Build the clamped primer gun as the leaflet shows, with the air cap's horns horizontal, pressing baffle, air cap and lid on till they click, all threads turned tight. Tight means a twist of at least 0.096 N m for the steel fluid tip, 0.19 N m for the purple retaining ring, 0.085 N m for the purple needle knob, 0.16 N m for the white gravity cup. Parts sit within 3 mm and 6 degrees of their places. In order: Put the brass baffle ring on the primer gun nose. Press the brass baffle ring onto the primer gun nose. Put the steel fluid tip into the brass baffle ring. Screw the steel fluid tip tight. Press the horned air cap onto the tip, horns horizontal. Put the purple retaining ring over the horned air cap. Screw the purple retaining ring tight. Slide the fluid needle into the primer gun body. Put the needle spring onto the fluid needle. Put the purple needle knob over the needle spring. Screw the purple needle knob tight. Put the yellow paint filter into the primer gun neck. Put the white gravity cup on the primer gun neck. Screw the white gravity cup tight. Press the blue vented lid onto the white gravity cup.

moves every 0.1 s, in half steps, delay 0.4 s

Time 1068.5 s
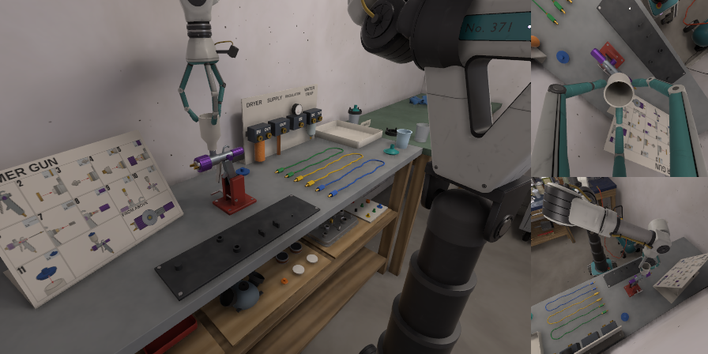C528 R455555444500600499462499407058t500464698i531517699m469517699e534449475

R504498498500354500500
R504496498502352501500m499501500
R502496497502352501500i500501500
R501496498502352501500
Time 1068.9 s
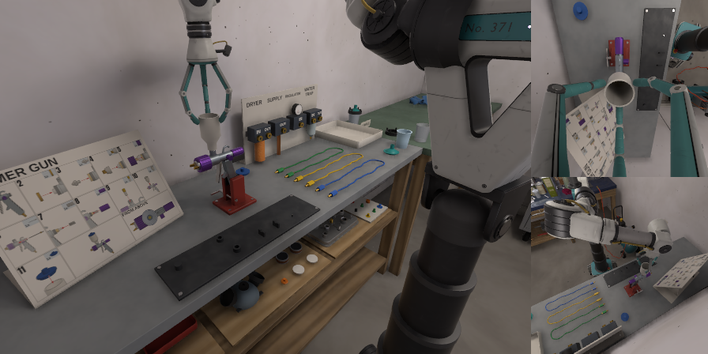C528 R455555444500600499540499408061t500463699i533518699m468518699e534457480

R503498500501354498500
R503498500500354500500
R504498498500354500500
R504498498500352500500
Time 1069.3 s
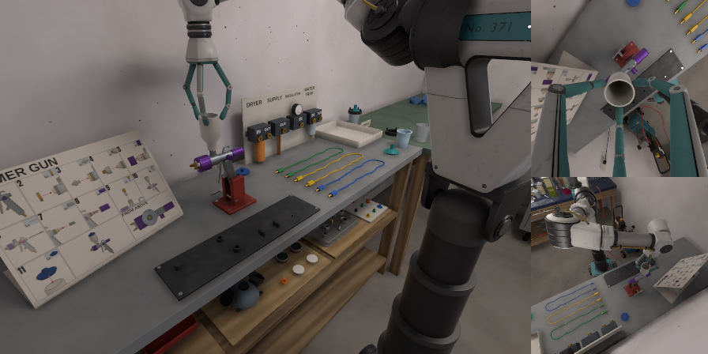C528 R455555444500600500594500466062t500462700i533519700m468519699e534464483

R502496497500352500500
R502498497500352500500
R501498498500354500500
R503498500500354500500e498530509
